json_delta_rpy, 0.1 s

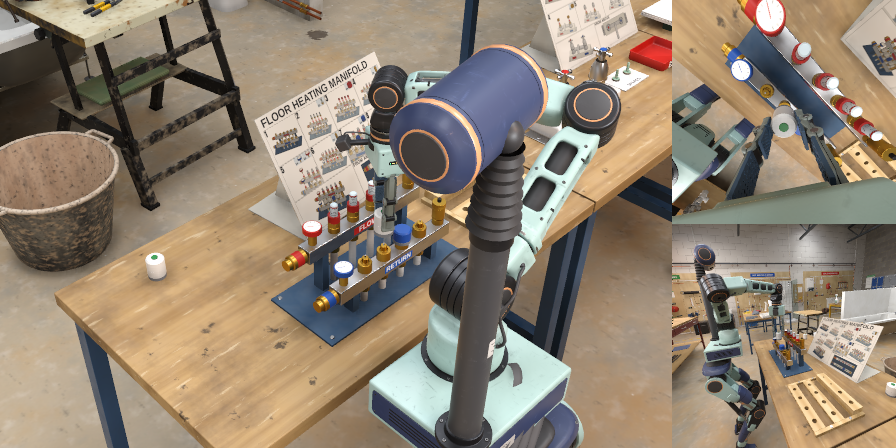R 354 -135 200, -1 1 -100, 87 -49 -1, 39. Base. Camera -567 875 1253, 57 -54 -62, -69 -72 0

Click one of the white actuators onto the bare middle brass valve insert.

{"arm": {"position": {"x": -0.3, "y": -0.6, "z": -4.6}, "grip": 0.21}}
